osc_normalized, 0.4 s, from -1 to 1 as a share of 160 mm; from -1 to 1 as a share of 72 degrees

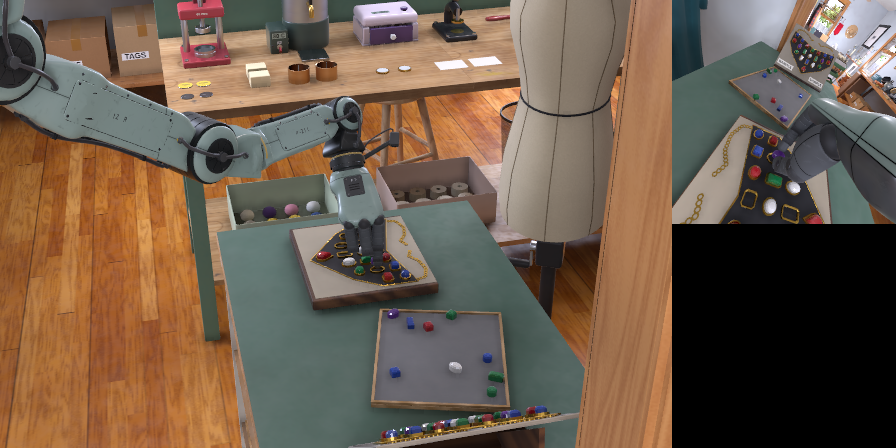R 681 151 62, 11 -5 -99, -29 -96 2, 2, tips 19 41 148, 21 71 150, 8 53 84, -13 49 75. Camera 53 -1232 993, 32 81 -49, 92 -39 -3

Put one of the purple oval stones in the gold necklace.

[0.002, -0.004, -0.037, 0.000, 0.000, 0.000, 1.00, 0.000, 0.000, 0.000, 0.000, 0.000, 0.000, 0.000, 0.000, 0.000, 0.000, 0.000, 0.000]
